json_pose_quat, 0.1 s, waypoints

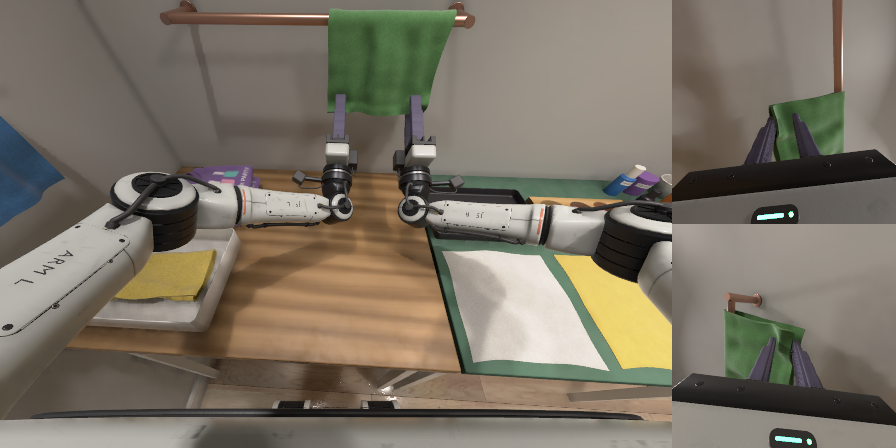R 705 -181 1047, 89 -5 45, 45 -3 -89, 30. L 716 -10 1044, 89 -5 46, -46 2 89, 32. Base. Head 0 50. Camera 147 0 1281, 64 0 -77, 0 -100 0
{"right": {"position": [0.705, -0.181, 1.047], "rotation": [0.586, -0.360, 0.379, -0.620], "gripper": 0.030}, "left": {"position": [0.716, -0.010, 1.044], "rotation": [0.618, 0.380, 0.358, 0.588], "gripper": 0.032}, "base": [0.000, 0.000, 0.000], "head": [0.001, 0.872]}

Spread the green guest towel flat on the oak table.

{"right": {"position": [0.705, -0.181, 1.046], "rotation": [0.586, -0.359, 0.380, -0.620], "gripper": 0.024}, "left": {"rotation": [0.617, 0.381, 0.362, 0.586], "gripper": 0.026}}
